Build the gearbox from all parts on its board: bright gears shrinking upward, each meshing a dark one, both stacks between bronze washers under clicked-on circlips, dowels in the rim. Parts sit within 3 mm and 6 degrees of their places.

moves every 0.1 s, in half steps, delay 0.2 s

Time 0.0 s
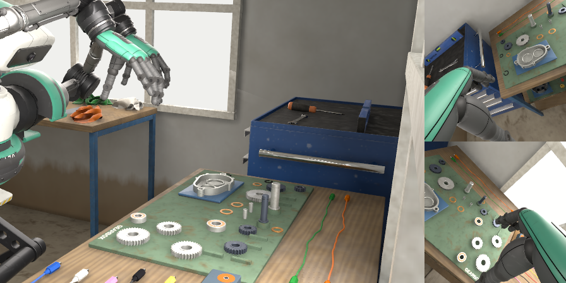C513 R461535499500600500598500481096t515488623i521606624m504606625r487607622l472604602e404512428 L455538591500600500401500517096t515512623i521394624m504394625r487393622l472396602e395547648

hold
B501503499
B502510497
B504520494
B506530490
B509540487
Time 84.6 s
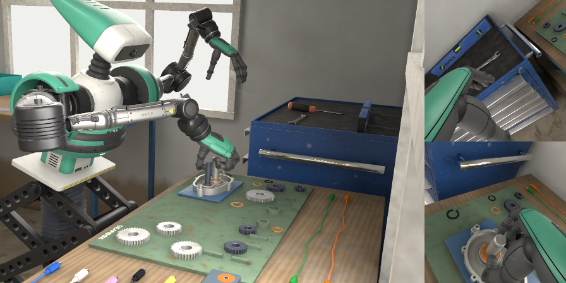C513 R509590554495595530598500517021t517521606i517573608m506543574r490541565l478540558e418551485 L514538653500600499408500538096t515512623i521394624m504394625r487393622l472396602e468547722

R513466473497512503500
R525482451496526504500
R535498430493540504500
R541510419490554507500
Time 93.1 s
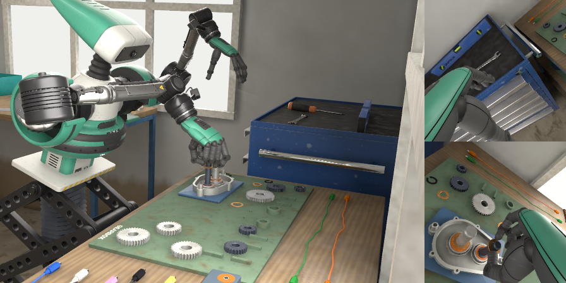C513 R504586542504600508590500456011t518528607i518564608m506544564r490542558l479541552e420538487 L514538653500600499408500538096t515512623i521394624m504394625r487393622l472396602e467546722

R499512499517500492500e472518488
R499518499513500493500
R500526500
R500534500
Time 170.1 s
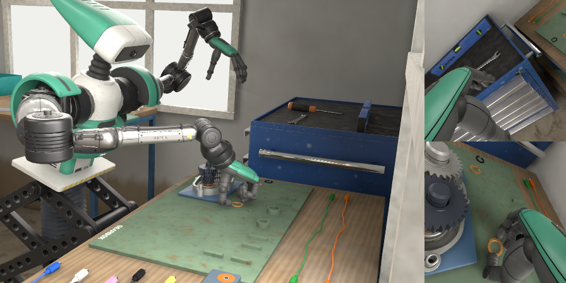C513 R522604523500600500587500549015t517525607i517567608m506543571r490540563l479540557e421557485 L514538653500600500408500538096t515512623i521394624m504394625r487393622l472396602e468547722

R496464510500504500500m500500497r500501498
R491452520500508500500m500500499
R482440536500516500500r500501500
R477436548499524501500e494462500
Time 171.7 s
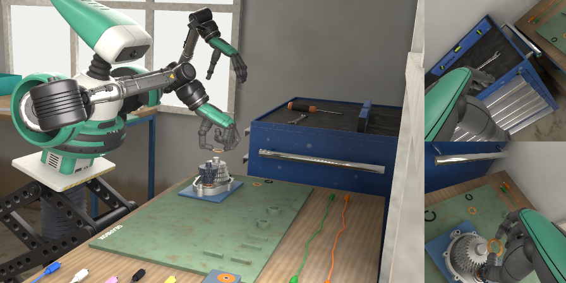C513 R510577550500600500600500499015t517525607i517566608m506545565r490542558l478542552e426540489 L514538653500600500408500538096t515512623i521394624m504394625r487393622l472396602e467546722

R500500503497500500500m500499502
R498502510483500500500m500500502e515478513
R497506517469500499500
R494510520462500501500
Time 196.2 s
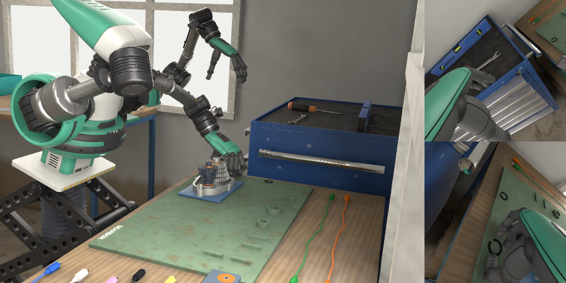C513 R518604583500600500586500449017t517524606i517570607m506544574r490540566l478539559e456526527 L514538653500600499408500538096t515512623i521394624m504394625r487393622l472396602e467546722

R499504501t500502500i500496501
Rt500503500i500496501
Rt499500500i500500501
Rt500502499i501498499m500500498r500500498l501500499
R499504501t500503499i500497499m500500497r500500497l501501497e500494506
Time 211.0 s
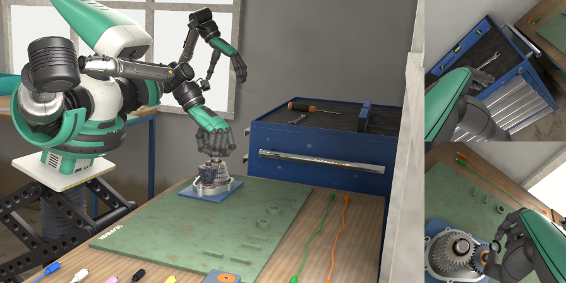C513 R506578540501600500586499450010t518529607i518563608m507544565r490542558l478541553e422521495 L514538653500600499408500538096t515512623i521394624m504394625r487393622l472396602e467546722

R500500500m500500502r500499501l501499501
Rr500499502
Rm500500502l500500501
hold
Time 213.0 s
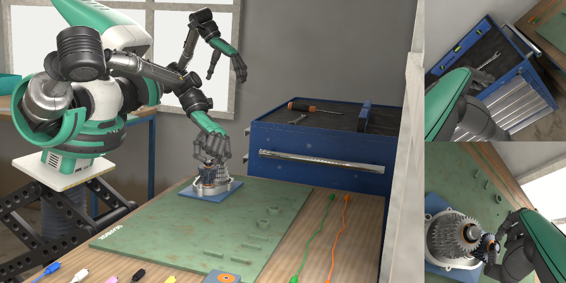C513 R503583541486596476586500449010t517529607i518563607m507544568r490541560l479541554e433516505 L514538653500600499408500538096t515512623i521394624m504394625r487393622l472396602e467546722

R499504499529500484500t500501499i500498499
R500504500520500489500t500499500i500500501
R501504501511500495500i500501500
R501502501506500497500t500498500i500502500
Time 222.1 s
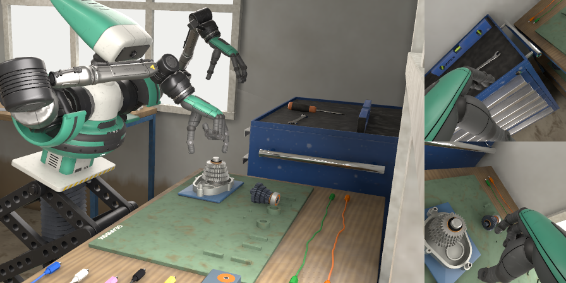C513 R504571536508599486599493507045t515504625i515584626m506544574r490540566l479539559e410531486 L514538653500600499408500538096t515512623i521394624m504394625r487393622l472396602e467546722

R547524494486440494500t500504500
R548526492486440494500t500504500i500496500m501500500
R552528494486440494500t500501500i500501500e537518506
R552530494486442494500t500501500i500501500e539518509
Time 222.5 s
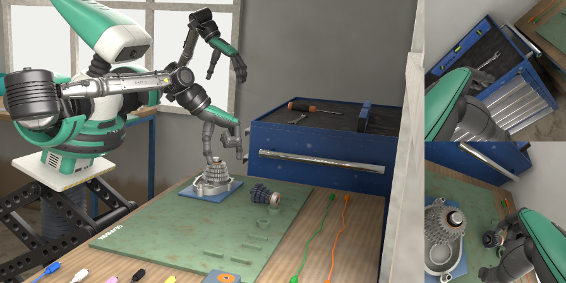C513 R516577534520596480584494553042t515507624i515585626m506544574r490540566l479539559e415537486 L514538653500600499408500538096t515512623i521394624m504394625r487393622l472396602e467546722

R554530492486448494500
R548528492487458496500
R540524495492470497500
R527516496494480497500
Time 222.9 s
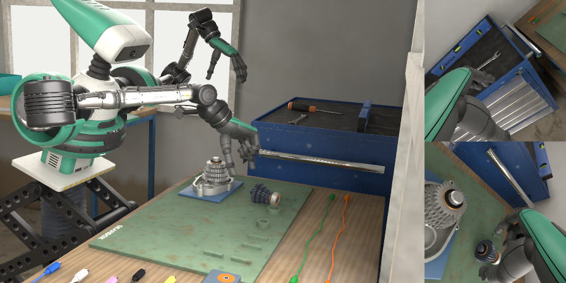C513 R526583533528594480562498578042t515508624i515585626m507544574r490540566l479539559e422540487 L514538653500600499408500538096t515512623i521394624m504394625r487393622l472396602e467546722

R513508499
hold
hold
R503512497
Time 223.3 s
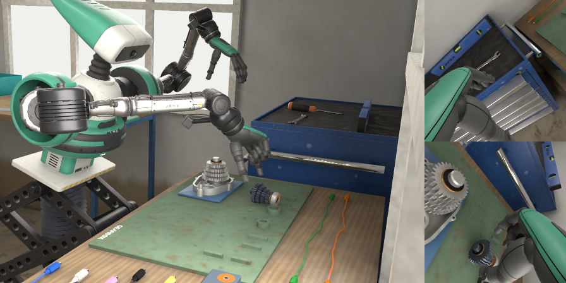C513 R531586532532593481552500585042t515508624i515585626m507544574r490540566l479539559e427543489 L514538653500600499408500538096t515512623i521394624m504394625r487393622l472396602e468546722

R507524496
R510530496
R510526496
R507524496
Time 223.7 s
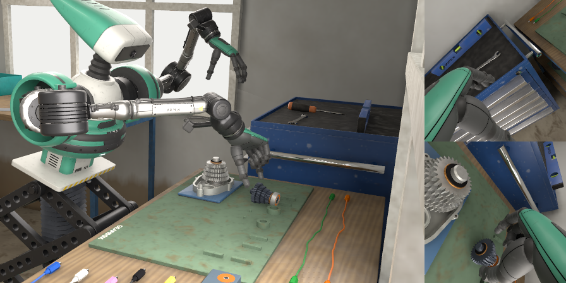C513 R532589532532593481552500585042t515508624i515585626m507544574r490540566l479539559e428544489 L514538653500600500408500538096t515512623i521394624m504394625r487393622l472396602e467546722

R506522494
R506518494e504502501
R506516497
R504510499
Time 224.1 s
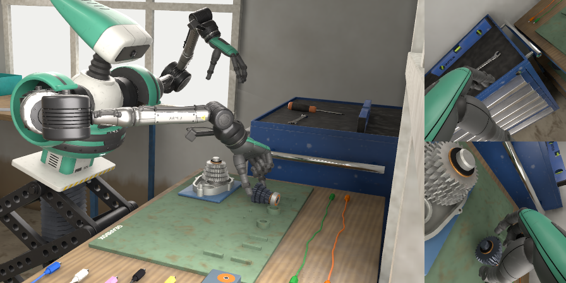C513 R533594531532593480552500585042t515508624i515585626m507544574r490540566l479539559e429547490 L514538653500600499408500538096t515512623i521394624m504394625r487393622l472396602e467546722

hold
hold
Rt500503500i500498500
Rt500508500i500492500
Rt500512500i500489500
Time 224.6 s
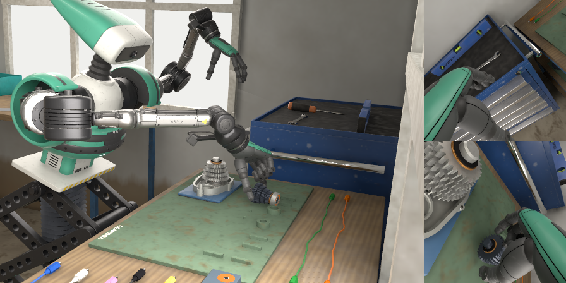C513 R534596531532593480552500585041t515508624i515585626m507544574r490540566l479539559e430547490 L514538653500600499408500538096t515512623i521394624m504394625r487393622l472396602e467546722

Rt500511500i500488500
Rt500505500i500495500
Rt501500500
Rt501505499i501493499m500500498r500500498l500500499
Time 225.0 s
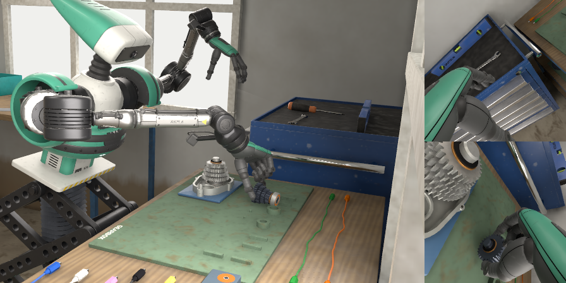C513 R534596531532593480552500585028t515516625i515576626m507544574r490540566l479539559e430547490 L514538653500600499408500538096t515512623i521394624m504394625r487393622l472396602e467546722

Rt501510499i502489498m500500497r500500497l500500497
Ri501489498m500500497r500500497
Rt500513498i501487498m500500497r500500497l501500497
Rm500500497r500500497
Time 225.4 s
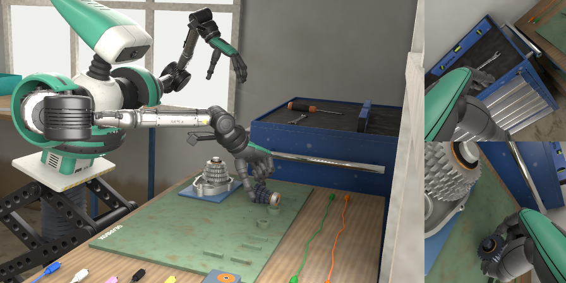C513 R534596531532593480552500585028t515516625i515575626m507544572r490540564l479539557e430547490 L514538653500600499408500538096t515512623i521394624m504394625r487393622l472396602e467546722

Rm500500497r500500497l501501498
Rm500500497r500500497l500500498
hold
R500496500503500503500m500500497r500501498l500500498
R500492500503500506500
R501488499506500509500m500500497r499501498l500501499
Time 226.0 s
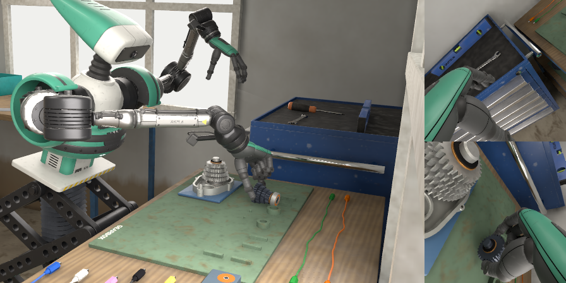C513 R534596531532593480552500585027t515517624i515575626m507544567r491540559l479540553e430547490 L514538653500600499408500538096t515512623i521394624m504394625r487393622l472396602e467546722

R503484497507500510500
R503484497508500514500
R501484499508500514500m500501499r500502499l500501499
R504482499508500514500
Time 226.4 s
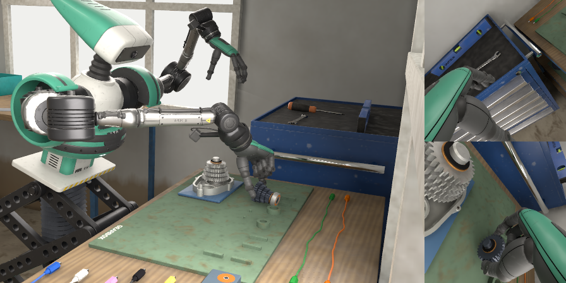C513 R534594530527595484552500585027t515517624i515575626m507544563r490541557l479540552e432547491 L514538653500600500408500538096t515512623i521394624m504394625r487393622l472396602e467546722

R504482499507500513500
R504482499507500513500
R504482496508500511500
R506484497510500513500
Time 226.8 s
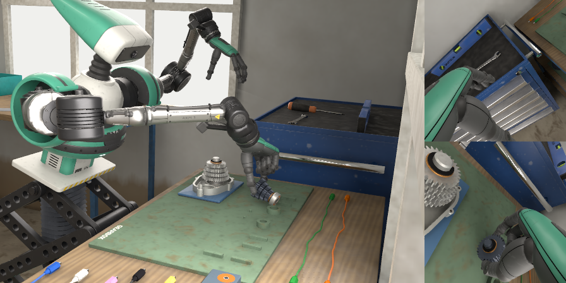C513 R535592530517598490552500585028t515517624i515575626m507545562r490543556l478541551e436547494 L514538653500600500408500538096t515512623i521394624m504394625r487393622l472396602e467546722

R506484497508500514500
R506484497508500514500
R507484496507500513500
R506486494507500513500
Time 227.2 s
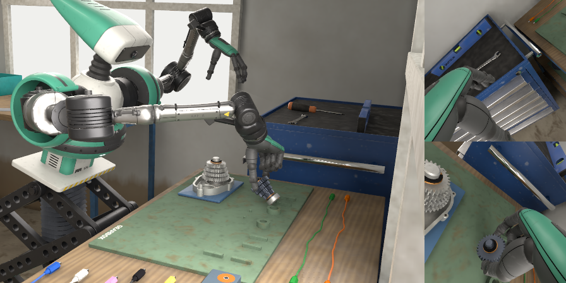C513 R536589530507600496552500585028t515517624i515575626m507545562r490543556l478541551e440547497 L514538653500600500408500538096t515512623i521394624m504394625r487393622l472396602e467546722

R507486496507500513500
R506486497507500510500
R504488499504500507500
R501492499501500504500
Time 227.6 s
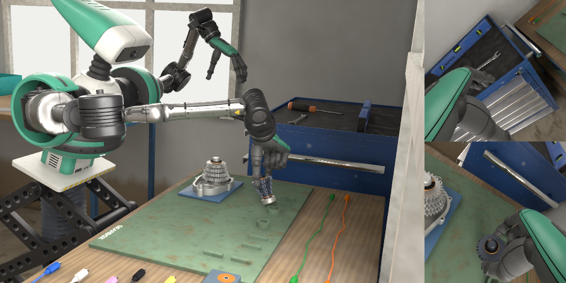C513 R537587529498600501552500585028t515517624i515575626m507545562r490543556l478541551e445547502 L514538653500600500408500538096t515512623i521394624m504394625r487393622l472396602e467546722

hold
hold
hold
R497494500
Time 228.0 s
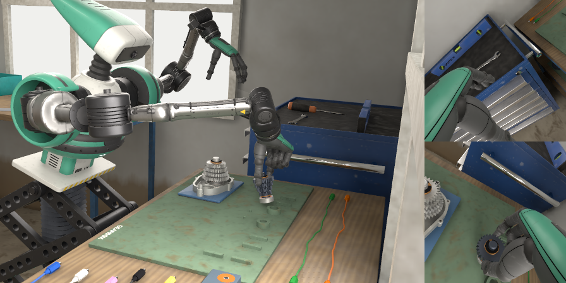C513 R537586529494600503552500585028t515517624i515575626m507545562r490543556l478541551e448547504 L514538653500600500408500538096t515512623i521394624m504394625r487393622l472396602e467546722

Re500494500
R499496501501500501500
R497496503503500503500
R493500504504500507500
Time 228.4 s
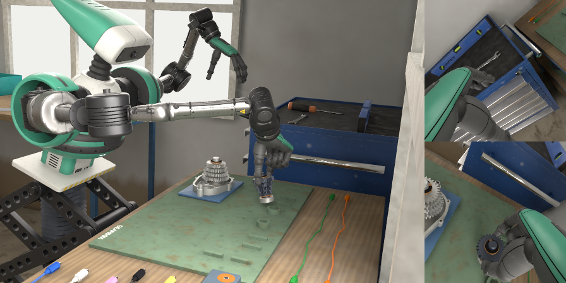C513 R537586529494600503552500585028t515517624i515575626m507545562r490543556l478541551e448547504 L514538653500600500408500538096t515512623i521394624m504394625r487393622l472396602e467546722

R493498504506500509500
R493498504506500509500
R493496504506500509500
R493498504
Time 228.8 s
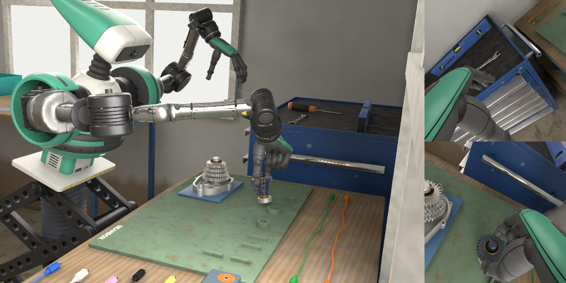C513 R536586529490599506552500585028t515517624i515575626m507545562r490543556l478541551e449547505 L514538653500600500408500538096t515512623i521394624m504394625r487393622l472396602e467546722

R493502504501500504500
R497504503
R503504497
R507504496
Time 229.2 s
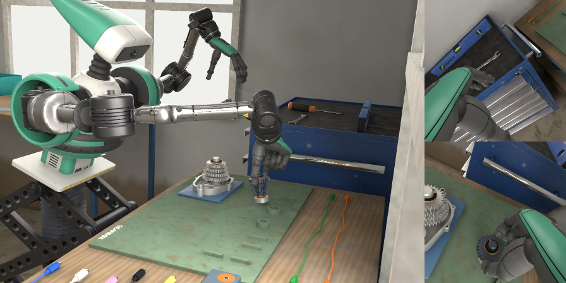C513 R535587530485599509552500585028t515517624i515575626m507545562r490543556l478541551e449548506 L514538653500600500408500538096t515512623i521394624m504394625r487393622l472396602e467546722

R509504494
R507504496
R504502496
hold
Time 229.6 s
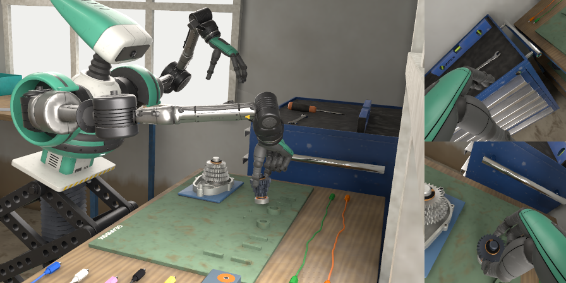C513 R536587530485598509552500585028t515517624i515575626m507545562r490543556l478541551e451548508 L514538653500600499408500538096t515512623i521394624m504394625r487393622l472396602e467546722

hold
hold
R501500499t502519496i502480495m500500501
R503500497t502518497i502481496
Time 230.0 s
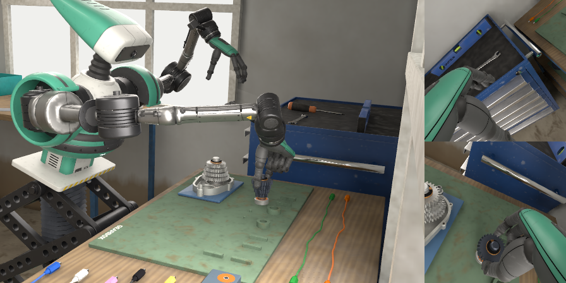C513 R537588529485598509552500585028t514517624i515575626m507545562r490543556l478541551e452548509 L514538653500600499408500538096t515512623i521394624m504394625r487393622l472396602e467546722

Rt501506499i501494499
Rt499499500i500501500m500500499
R500500500t499499500i500502500
Rt499498500i500502500
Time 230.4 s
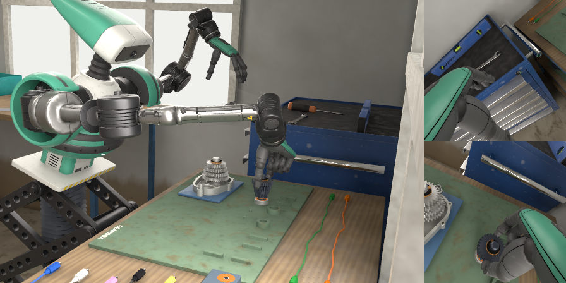C513 R537588529485598509552500585028t515517624i515574626m507545563r490543556l478541551e452549509 L514538653500600499408500538096t515512623i521394624m504394625r487393622l472396602e467546722

Rt500498500i500502500
Rt500495500i500506500m500500502r500499501l500499501
Rt500490500i500511500m500499506r500497503l501498503
Rt500491500i500511500m500500507r500498506l501498505
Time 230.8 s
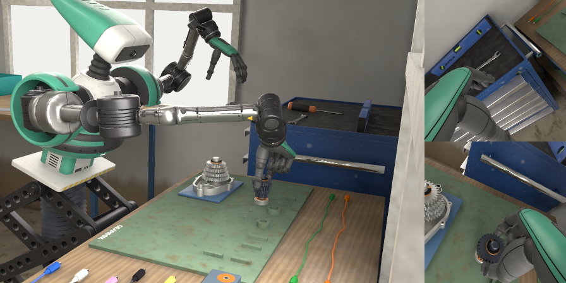C513 R537588529485598509552500585032t514514624i515578626m507545562r490543556l478541551e452549509 L514538653500600499408500538096t515512623i521394624m504394625r487393622l472396602e467546722

Ri500506500m500500506
Rm499500505r500500503
Rm499499504r500500502l500500502
R500498500t500497500i500503500m500499503r500500502
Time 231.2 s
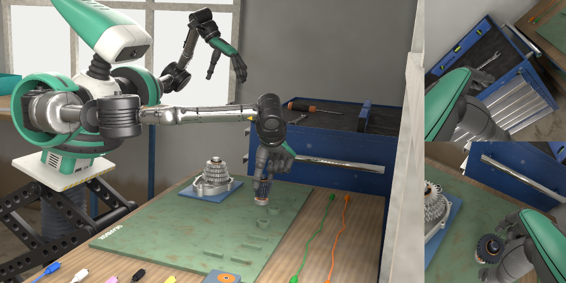C513 R537588529485598509552500585047t515504624i515589626m507544570r490540562l479539556e452549509 L514538653500600499408500538096t515512623i521394624m504394625r487393622l472396602e467546722

R499490501497500494500t500495500i500505500r500500502l500500502
R499480501496500490500r500500502
R496470501492500486500r500500502l500500502e475476474
R496466501490500484500
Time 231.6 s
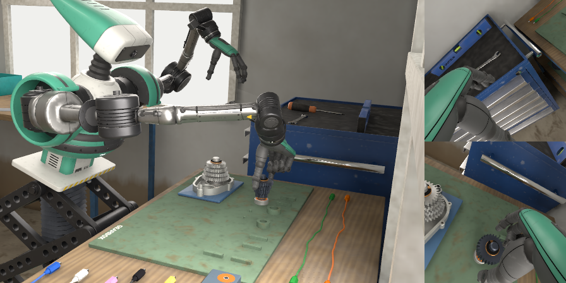C513 R537587529487599507552500585053t514500624i515593626m506543574r490540564l478539558e452548509 L514538653500600499408500538096t515512623i521394624m504394625r487393622l472396602e467546722

R496466501490500484500
R496474501493500487500
R499484501496500493500l501500500
hold
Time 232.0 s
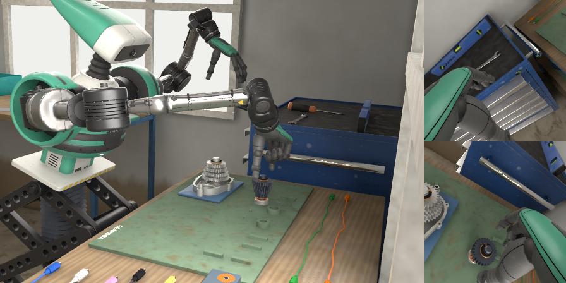C513 R537581529498600501552500585054t515499624i515594626m506543574r490540566l478539560e447544504 L513538653500600499408500538096t515512623i521394624m504394625r487393622l472396602e468547722

hold
hold
R500496500
R499494499
R500494500
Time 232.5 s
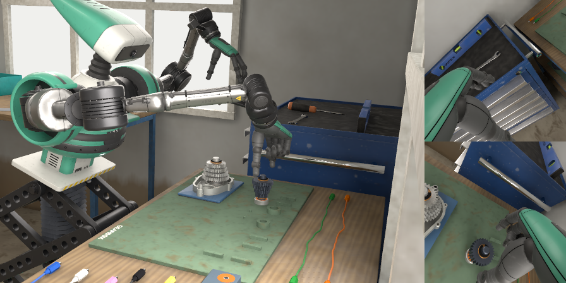C513 R537579529500600500552500585054t515499624i515594626m506543574r490540566l479539560e445543503 L514538653500600499408500538096t515512623i521394624m504394625r487393622l472396602e468547722

hold
R499498501
hold
hold
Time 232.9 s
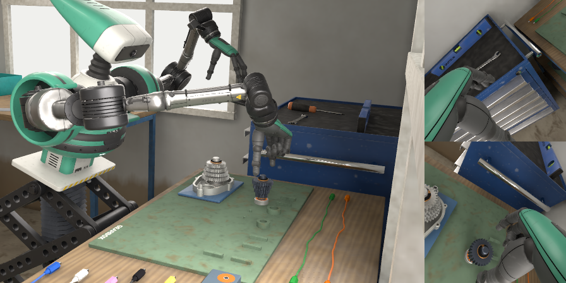C513 R537579529500600500552500585054t515499624i515594626m506543574r490540566l479539560e446543503 L514538653500600499408500538096t515512623i521394624m504394625r487393622l472396602e468547722

hold
Rt500499500i502502500m500500505
Rt500495500i504506500m499505523
Rt501492499i507509499m498529543
Rt501491499i507509499m497554543
Rm501553525
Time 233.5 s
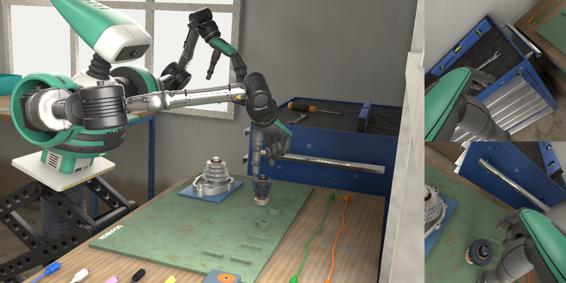C513 R537579529500600500552500585058t514497624i517597626m507543583r490540566l479539560e445543503 L514538653500600499408500538096t515512623i521394624m504394625r487393622l472396602e468547722

Rt500497499m503534505
Rm502514499
hold
hold
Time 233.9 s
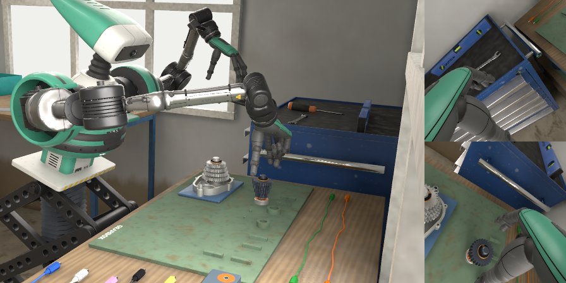C513 R537579529500600500552500585096t515489623i523604625m505601626r490540566l479539560e445543503 L514538653500600499408500538096t515512623i521394624m504394625r487393622l472396602e468547722

R500498500500510500500t500506501i500499500m500498500
R500498500500522500500t500513501i500493500m500492500
R499500499500536500500t500517501i500489500m500488500
R497502500500546500500t500514500m500488500e462482472
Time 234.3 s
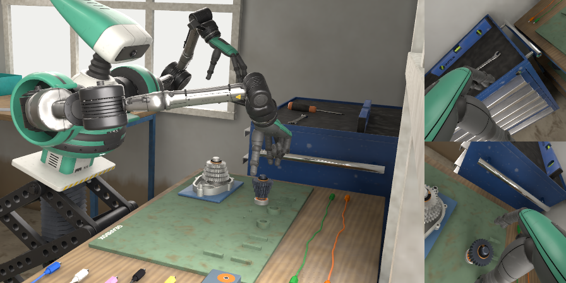C513 R537579529500600500554500584096t515490623i523603625m506605625r490540566l479539560e445543502 L514538653500600499408500538096t515512623i521394624m504394625r487393622l472396602e468547722

R497502500500554500500t500507500i500490499m500488500
R499500501500560500500t500505500i500499500m500498500
R500498500500562500500t500515500i500493501m500494500r500500498l500500498
R499500501500562500500t500501500i500496500r500500501l500500501e475460494
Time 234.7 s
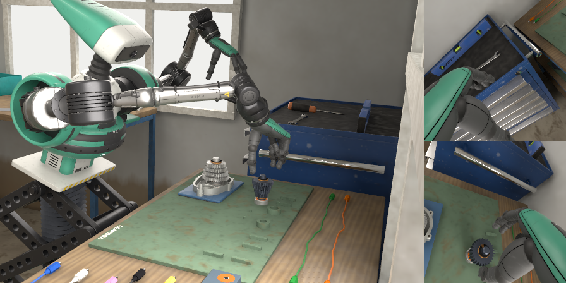C513 R537579529500600500577500564068t515507624i523590625m506590625r490540566l479539560e438540497 L514538653500600500408500538096t515512623i521394624m504394625r487393622l472396602e467546722

R499500501500556500500t500508500i500494500m500494500r500500499l500500499
R499500501500548500500t500493500i500499499m500499500r500500501l500500501
R500502500500538500500
R500500500500526500500
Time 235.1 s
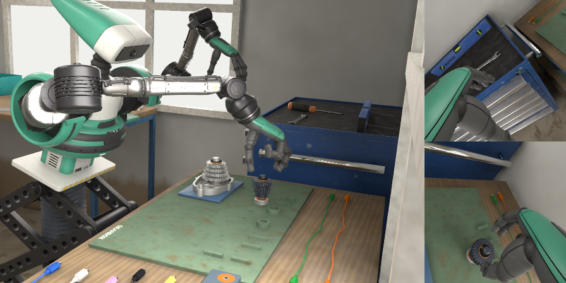C513 R537579529500600500596500527055t515514624i523584625m506584625r490540566l479539559e433532496 L514538653500600499408500538096t515512623i521394624m504394625r487393622l472396602e468546722

R500498500500514500500
hold
hold
R500514500t500501500i500499500
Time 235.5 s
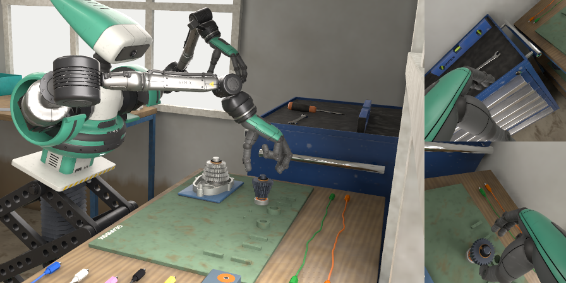C513 R537579529500600500600500507060t515509624i523584625m506585625r490540566l479539560e433529497 L514538653500600500408500538096t515512623i521394624m504394625r487393622l472396602e468547722

R500526500t500502500m500498500e504502501
R499532499
R499524499
R499520499
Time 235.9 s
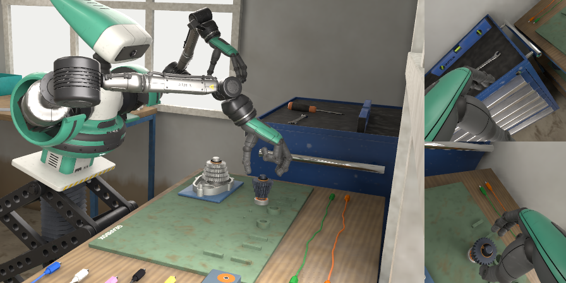C513 R537582529500600500600500506059t515510624i523583625m506584625r490540566l479539560e433530497 L514538653500600499408500538096t515512623i521394624m504394625r487393622l472396602e468547722

R500518500
R500512500
hold
hold
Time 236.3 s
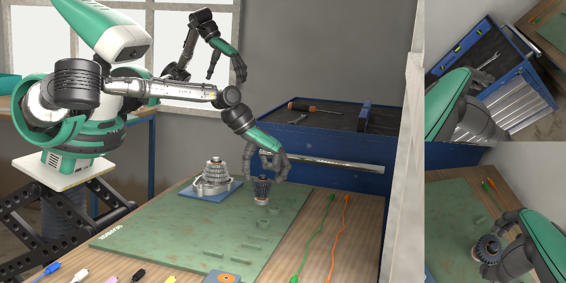C513 R537586528500600500600500507057t515511624i523583625m506583625r490540566l479539560e433531497 L514538653500600499408500538096t515512623i521394624m504394625r487393622l472396602e467546722

R499500501t500503500i500497500m500497500
Rt500508500i500491500m500492500
Rt500512500i500488500m500488500
Rt500501500i500500501m500499500
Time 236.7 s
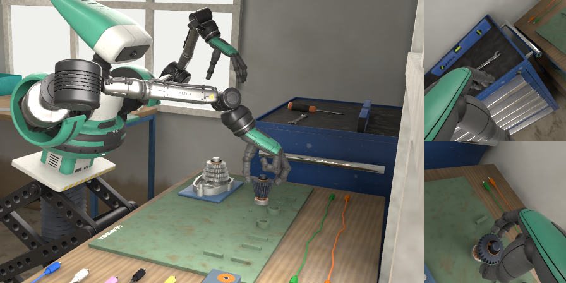C513 R537587529500600500600500507054t515512624i523581625m506581625r490540566l479539560e433531497 L514538653500600499408500538096t515512623i521394624m504394625r487393622l472396602e467546722

Rt500508499i500498500m500498499r500500499l500500499
Rt501521496i499492499m500492497r500500497l501500497
Rt502531492i499485497m500486496
Rt502528492m500486496r500500497l501501497
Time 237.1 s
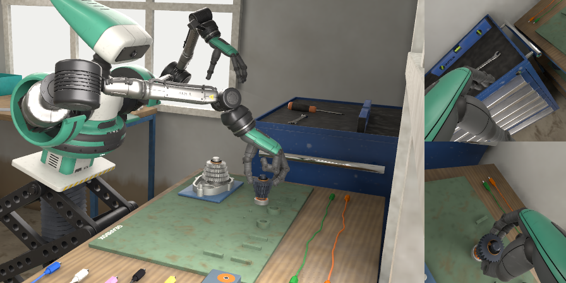C513 R537587529500600500600500507043t515518624i523576625m506576625r490540565l479539559e433531497 L514538653500600499408500538096t515512623i521394624m504394625r487393622l472396602e467546722

Rt502530491i498483496m500483495r500500497
Rr500500497l500500498
Rr500500497l500500498
Rt503531491r500500497l500500498
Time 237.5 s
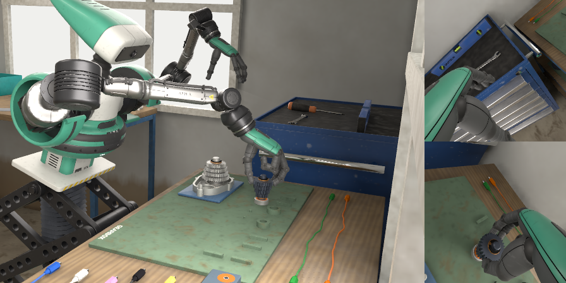C513 R537587529500600500600500507040t515520624i524575625m506575625r490540561l479540556e433531497 L514538653500600499408500538096t515512623i521394624m504394625r487393622l472396602e467546722

hold
R500498500r500501498l500501498
R500490500
R500480500
R496466501500504500500r499501499l500501499
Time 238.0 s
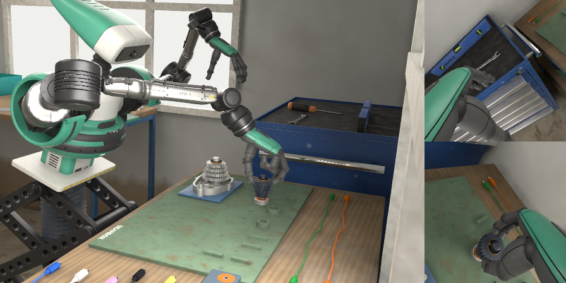C513 R537587529500600500600500507040t516519624i524575625m506575625r490540558l479540553e433531497 L514538653500600499408500538096t515512623i521394624m504394625r487393622l472396602e467546722

R489458503500508500500
R470456507500510500500
R452462510500512500500r500501499e465470492
R438474513500512500500e454472486
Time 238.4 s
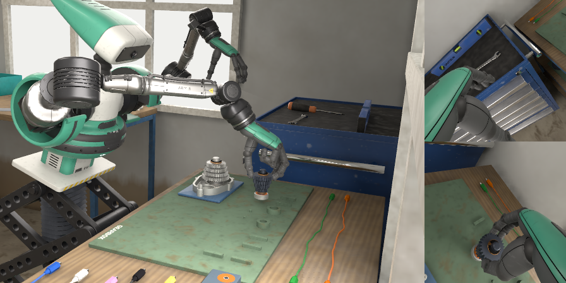C513 R536583529500600500600500504040t516519624i524575625m506575625r490541557l478541551e432529497 L514538653500600500408500538096t515512623i521394624m504394625r487393622l472396602e467546722

R433484514500510500500e452480485
R430492517499510501500e454488484
R432496519499510501500e456490486
R433498523500508500500e456492486
